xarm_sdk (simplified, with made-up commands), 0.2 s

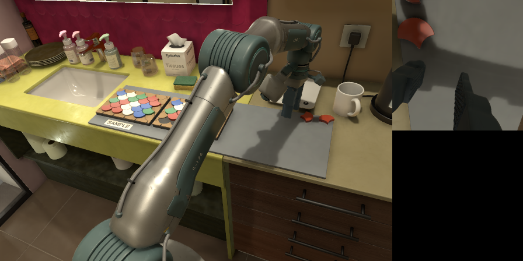R 687 -157 883, -18 6 -98, -96 23 19, 45. Base. Camera -75 -242 1500, 65 37 -67, 40 -91 -12
arm.set_servo_cartesian([687.0, -156.9, 883.1, 169.2, 0.7, -103.5])
arm.set_gripper_position(426)
base.move(0.0, 0.0, 0.0)

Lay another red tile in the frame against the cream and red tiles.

arm.set_servo_cartesian([706.3, -217.6, 882.5, 169.4, 0.2, -78.0])
base.move(0.1, 0.0, 0.0)
